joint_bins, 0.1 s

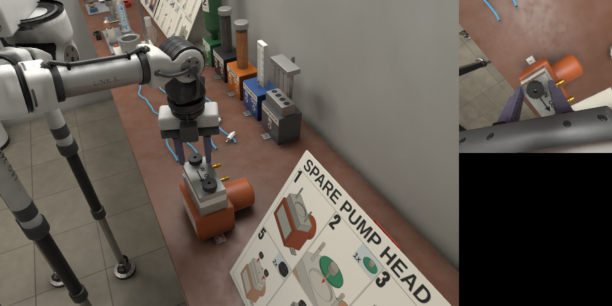R joints 99 108 -86 131 107 -81 121, 543 -188 148, -1 1 -100, 100 -1 -1, 44. Torso joints 622. Base. Camera 601 -773 662, 2 75 -66, 100 -7 -5

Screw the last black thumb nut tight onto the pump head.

129 129 136 127 132 122 110 102 128 128 128 128
